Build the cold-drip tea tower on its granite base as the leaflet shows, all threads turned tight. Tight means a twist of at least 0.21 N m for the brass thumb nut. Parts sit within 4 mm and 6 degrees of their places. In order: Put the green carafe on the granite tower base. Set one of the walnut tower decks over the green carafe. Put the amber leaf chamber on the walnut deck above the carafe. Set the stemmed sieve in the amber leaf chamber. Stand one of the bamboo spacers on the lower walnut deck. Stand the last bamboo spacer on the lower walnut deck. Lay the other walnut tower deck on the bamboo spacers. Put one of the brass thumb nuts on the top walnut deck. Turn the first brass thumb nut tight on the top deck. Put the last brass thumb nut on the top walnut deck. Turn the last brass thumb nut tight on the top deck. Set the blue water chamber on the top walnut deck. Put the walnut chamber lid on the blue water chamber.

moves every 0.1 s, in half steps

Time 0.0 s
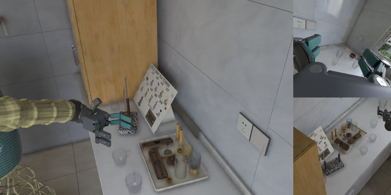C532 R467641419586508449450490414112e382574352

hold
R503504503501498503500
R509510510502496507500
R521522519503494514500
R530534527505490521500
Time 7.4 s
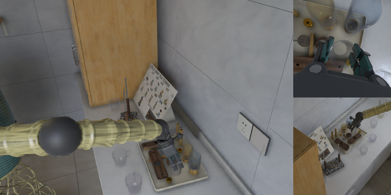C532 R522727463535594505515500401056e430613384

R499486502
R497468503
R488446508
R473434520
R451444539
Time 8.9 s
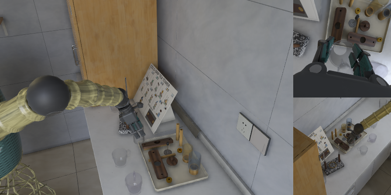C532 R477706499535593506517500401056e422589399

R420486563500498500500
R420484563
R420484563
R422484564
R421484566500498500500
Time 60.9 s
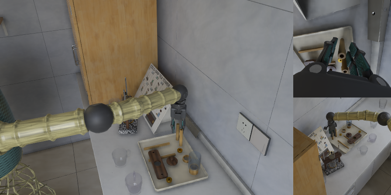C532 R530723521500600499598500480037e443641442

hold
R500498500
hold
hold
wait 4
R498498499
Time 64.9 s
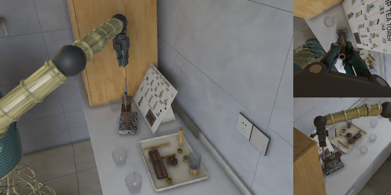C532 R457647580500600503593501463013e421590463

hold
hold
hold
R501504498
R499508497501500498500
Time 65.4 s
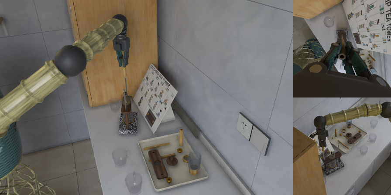C532 R457647580500600503593501463013e421591463

R498510499
R500510500
R500512500
R500512500
R498510499
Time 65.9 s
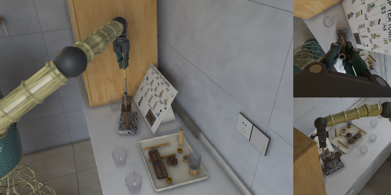C532 R456650580501600503593500463013e422591462

R498510499
R498510499
R500512500
R500510500
hold
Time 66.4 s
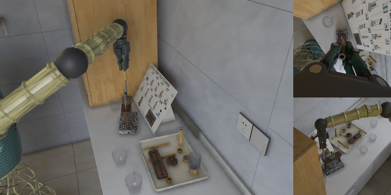C532 R457653580501600504593500463013e422592462

R498502499500500500500
R498500499
hold
R500502500497500501500
R501508503495500502500
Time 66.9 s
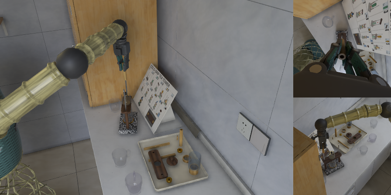C532 R456653580501600504593500463013e422592462

R500516504495500502500
R500522504495500502500
R501532503
R499550502
R499568502500500500500
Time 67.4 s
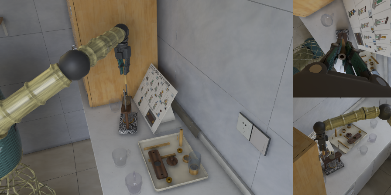C532 R457660580500600500593500463013e424596465

R500582500
R500582500
R500568500
R500550500
R500534500
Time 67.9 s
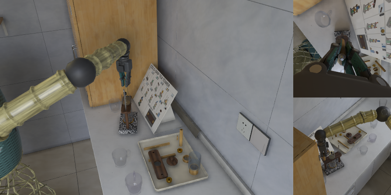C532 R457681581500600500593500463013e428604465

R498522499
hold
R500500500500500500517
hold
R500500500
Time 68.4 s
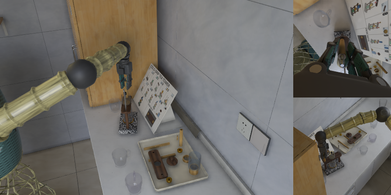C532 R457684580500600500593500463027e428606465

hold
hold
hold
R500486500
R500468500
R498446499e487470499
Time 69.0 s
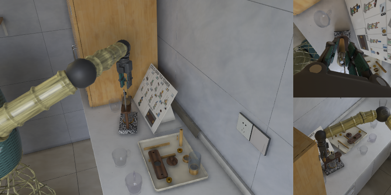C532 R457681580500600500593500463030e428604465

R499428497
R507414494500502500500
R517416485500506500500
R540452464500512500500
R558496443500518500500
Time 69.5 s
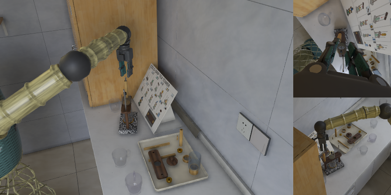C532 R461662576500600500591500459030e425596462

R570528435499522502500
R569540437499522502503
R566544440498522499500
R566542440499520497500
R567544438500520500500
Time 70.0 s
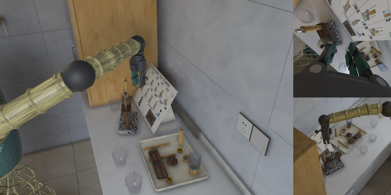C532 R478670561499600500582501443033e430601450

R567546438500522500500
R567544438500522500500
R564542439500520500500
R564542439498520499500
R567544438499520497500
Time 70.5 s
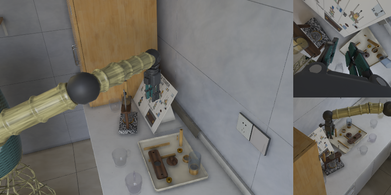C532 R498684542499600500567501426033e435609441

R566544440501520498500
R567542438500522500500
R566542440500522500500
R566544440500520500503
R567544438498520499500
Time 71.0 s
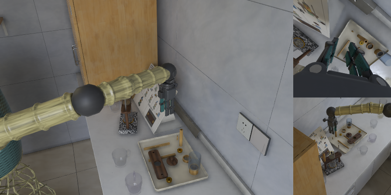C532 R517696524498600500551501414036e439618436

R564542439499520497500
R560538446499520497500
R551534451500518500500
R537524465500512500500
R524516477499506497500
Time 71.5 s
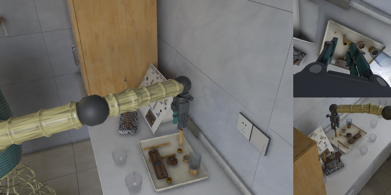C532 R532706510498600500536501407036e441628434

R513506490499504497500
hold
hold
hold
hold
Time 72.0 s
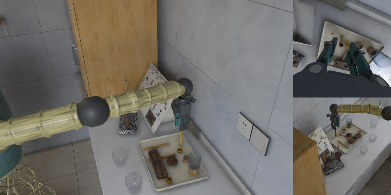C532 R533707509499600500535500406036e441628435

R497510501
R497522503
R499538504
R499548502
R498550499500498500500
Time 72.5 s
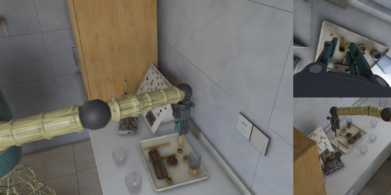C532 R533716509499600500535500406036e442632435

R500540500
R499530502
R499522502
hold
R498502499
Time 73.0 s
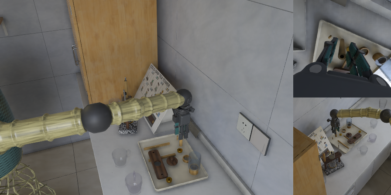C532 R533723509499600500535500406036e443636436

R498498499500500500472
hold
hold
hold
hold
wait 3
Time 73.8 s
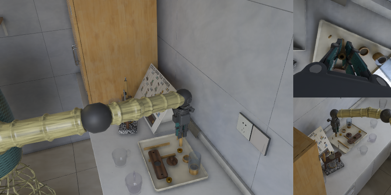C532 R533723509499600500535500406013e443636435

R499486502
R499468502e495476502
R498444499
R495424502
R482414508
